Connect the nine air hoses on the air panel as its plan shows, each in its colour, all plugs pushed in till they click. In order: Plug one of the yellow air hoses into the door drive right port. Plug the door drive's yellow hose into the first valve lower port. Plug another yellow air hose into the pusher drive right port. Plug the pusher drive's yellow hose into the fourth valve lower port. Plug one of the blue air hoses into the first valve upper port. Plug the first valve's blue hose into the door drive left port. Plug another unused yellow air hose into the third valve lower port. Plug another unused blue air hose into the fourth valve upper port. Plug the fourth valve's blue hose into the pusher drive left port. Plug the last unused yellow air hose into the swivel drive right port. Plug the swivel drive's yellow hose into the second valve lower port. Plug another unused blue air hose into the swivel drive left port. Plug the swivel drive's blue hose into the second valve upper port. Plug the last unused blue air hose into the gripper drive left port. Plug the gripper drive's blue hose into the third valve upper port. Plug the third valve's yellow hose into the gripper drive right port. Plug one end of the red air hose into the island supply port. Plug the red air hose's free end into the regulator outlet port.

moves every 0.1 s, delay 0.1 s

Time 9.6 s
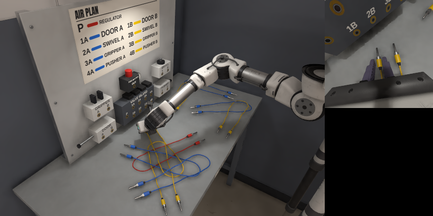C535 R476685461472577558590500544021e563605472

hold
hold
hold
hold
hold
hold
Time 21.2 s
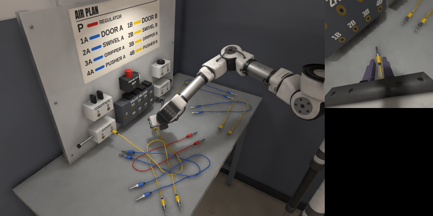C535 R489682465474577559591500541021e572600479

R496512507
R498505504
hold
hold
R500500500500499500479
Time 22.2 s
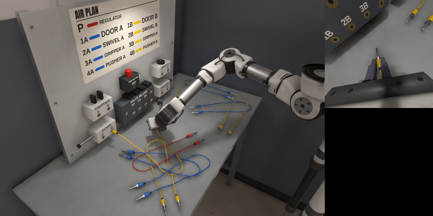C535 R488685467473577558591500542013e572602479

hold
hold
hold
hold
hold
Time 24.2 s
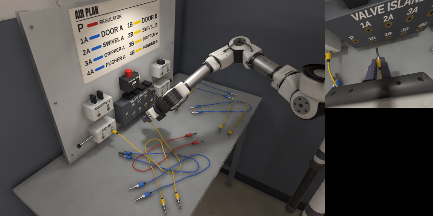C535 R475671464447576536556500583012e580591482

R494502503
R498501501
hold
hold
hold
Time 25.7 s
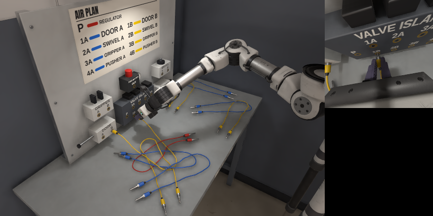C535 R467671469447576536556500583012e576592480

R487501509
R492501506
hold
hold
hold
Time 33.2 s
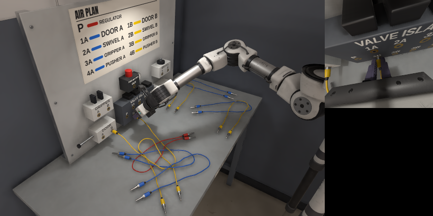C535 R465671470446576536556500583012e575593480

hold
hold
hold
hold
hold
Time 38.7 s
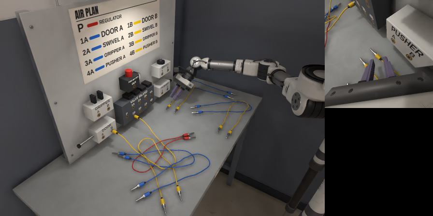C535 R512675518445577467448500586025e623619493

hold
hold
hold
hold
hold
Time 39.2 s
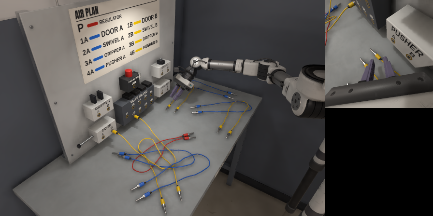C535 R512675518445577467448500586025e623619493

hold
hold
hold
hold
hold
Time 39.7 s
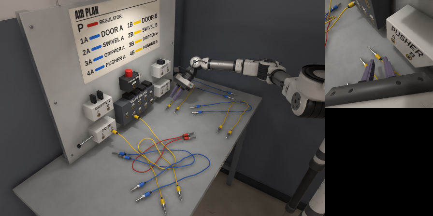C535 R512675518445577467448500586025e623619493

hold
hold
hold
R497506497500500500509
R493513493500501500500
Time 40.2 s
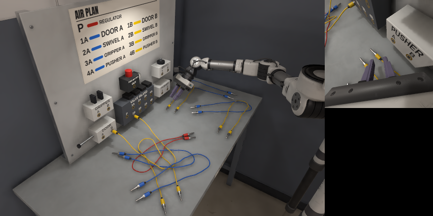C535 R511676517445577467448500586025e623620493

R489520489
R488521489500501500500
R490518492500501500500
R493513496
R496507498
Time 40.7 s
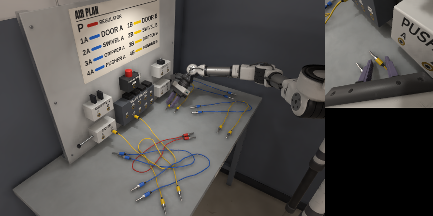C535 R506685513445577467450500586034e619624492

hold
hold
R501499500500500500466
hold
R500500500
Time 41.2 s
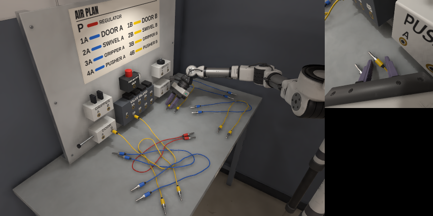C535 R506686513445577468450500586034e619625492

hold
hold
hold
hold
hold
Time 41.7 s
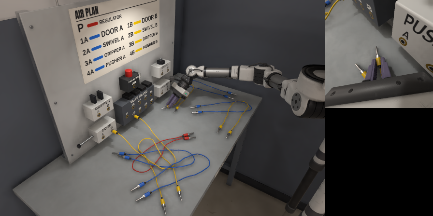C535 R506686513444577468450500586013e619625492

hold
hold
hold
hold
hold
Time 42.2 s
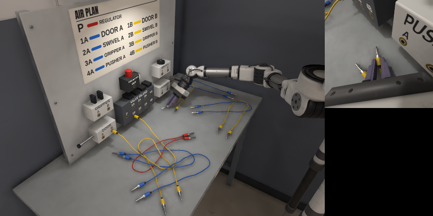C535 R506686513444577468450500586013e619625492

R500499500
R501496500500501500500
R501492500500502500500
R503486501500507500500
R504481501500513500500
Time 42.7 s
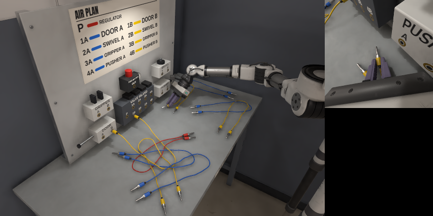C535 R506683513443577470453500589013e621622493

R507479502500520500500
R509479504500525500500
R512482506500529501500
R513485509500530501500
R515489511499530501500
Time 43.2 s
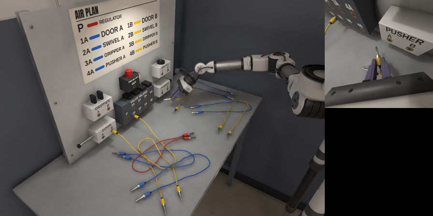C535 R511673516435576498496499600013e635605493

R515491511499529500500e506458497
R515493511499528500500e503472497
R512493514500528500500e503486498
R509496515500525500500e500500500
R503497514501520501500e498506501
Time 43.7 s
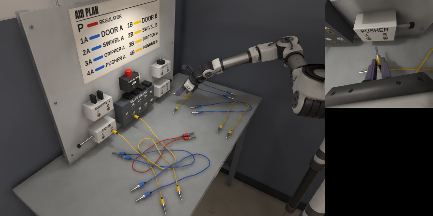C535 R518669522441576528543500590013e637593492

R499500511500512501500
R495502507500506500500
R496502504
hold
hold
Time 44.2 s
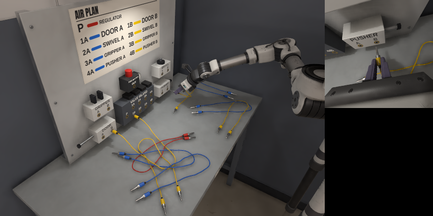C535 R517670525444575535553500585013e635595493

hold
R496499504500502500500
R492499507500503500500
R490500508
R490500507
R489500507
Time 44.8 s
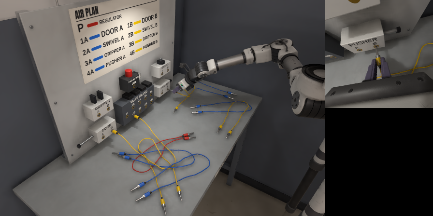C535 R513669528445575537556500583013e631596493

R488500508
R487500509
R487500509
R488500508
R488501508
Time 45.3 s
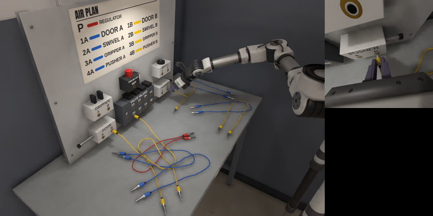C535 R508669532446576536556500583013e625596494

hold
hold
R498500502500500501500
R501500500500500500500
hold
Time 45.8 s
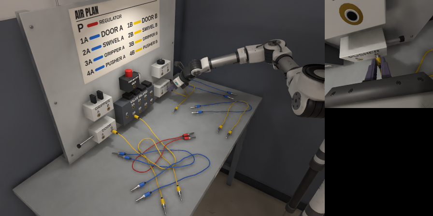C535 R508669532446576536556500583013e624596494

R501500500
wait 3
R501500500500500500514
R501500500500500500510
hold
hold
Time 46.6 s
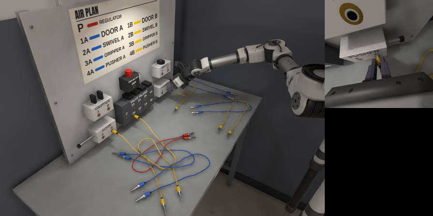C535 R508669532446576536556500583023e625597494

hold
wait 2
R502496498
R505492496500499500500
R507487494500494500500e511487498
R509484492500489500500e515484497
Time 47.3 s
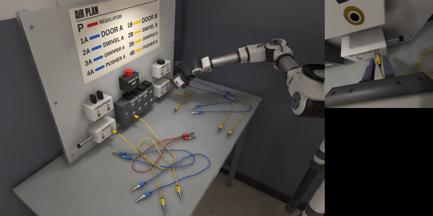C535 R510666530445576535553500585023e627594493

R510485489500481500500e519489497
R510488486500475500500e522501498
R509492485500470500500e524518499
R510496484499468500500e522535500
R511499483499467500500e516542500
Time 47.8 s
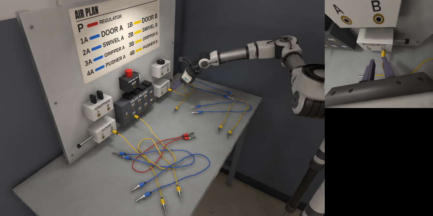C535 R515661524437577512518499598023e638598493

R512500483500466501500e507538500
R511503484500465501500
R510506486500465500500
R508508489500468500500
R506510492500473500500
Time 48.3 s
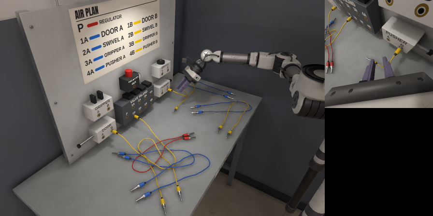C535 R520662517441577474459500591023e636614493

R504508495500480500500
R502506497501487500500
R501503499501494500500
R500502499500498500500
R500500500
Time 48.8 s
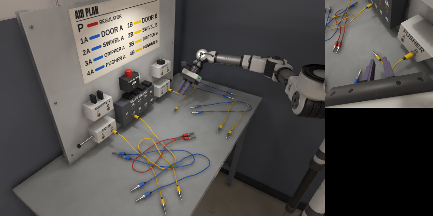C535 R522665514450576459437500577023e630616493

hold
R500501500500500500512
R499507497500501500500
R497515495500503500500
R495525491500505500500
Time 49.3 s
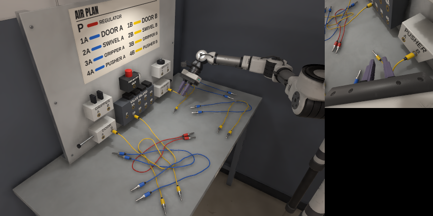C535 R521668513449576460438500579023e631618493

R493532488500505500500
R491534486500505500500
R490531488500504500500
R492523491
R494515495
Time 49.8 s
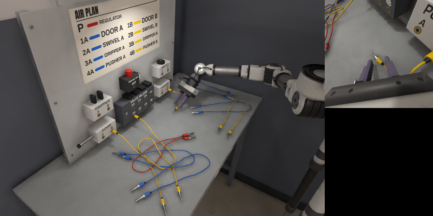C535 R517684507447576464444500583035e631625492

R496508498
hold
R500500500
R500499500500500500466
hold
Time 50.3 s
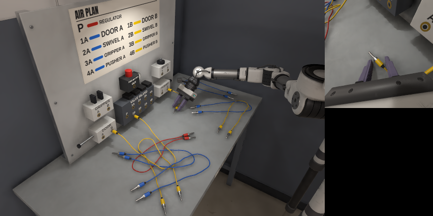C535 R516686507447576464444500583035e630627491

R500500500
hold
hold
hold
hold
hold
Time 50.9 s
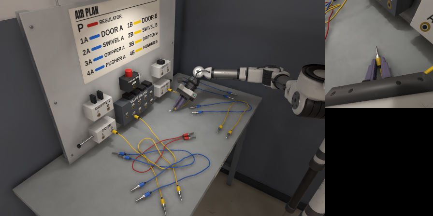C535 R516686507447576464444500583013e630627491

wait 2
R500495500500501500500
R500489500500503500500
R499479501500508500500
R498470501500513500500
R497462500500520500500
